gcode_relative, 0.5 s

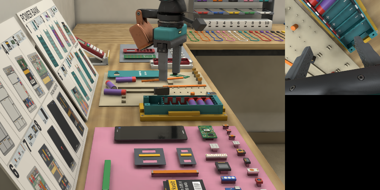R 738 -238 922, 0 0 -100, 26 97 0, 78. Camera 605 818 1208, 18 -93 -31, -98 -19 1

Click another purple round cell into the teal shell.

G91 G1 X100.0 Y-42.6 Z-18.7 A0.1 B-0.1 C-43.7 S77.8
